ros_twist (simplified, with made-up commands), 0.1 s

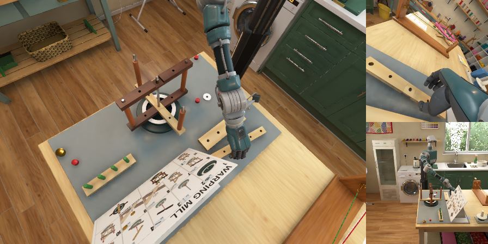R 675 -170 64, 0 0 -100, 82 57 1, 41, tips 15 19 125, 21 74 126, 4 75 125, -12 75 122, -28 77 110. Base. Camera 909 -408 726, -42 3 -91, -10 99 9

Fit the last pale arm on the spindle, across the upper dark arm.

twist: {linear: {x: -0.001, y: 0.001, z: -0.012}, angular: {x: 0.00, y: 0.00, z: 0.00}}
gripper: {position: 0.041}
thumb: {thumb_x: 0.000, thumb_y: 0.000, thumb_z: 0.000}
index: {index_x: 0.000, index_y: 0.000, index_z: 0.000}
middle: {middle_x: 0.000, middle_y: 0.000, middle_z: 0.000}
ring: {ring_x: 0.000, ring_y: 0.000, ring_z: 0.000}
little: {little_x: 0.000, little_y: 0.000, little_z: 0.000}
cmd_vel: {linear: {x: 0.000, y: 0.000}, angular: {z: 0.00}}
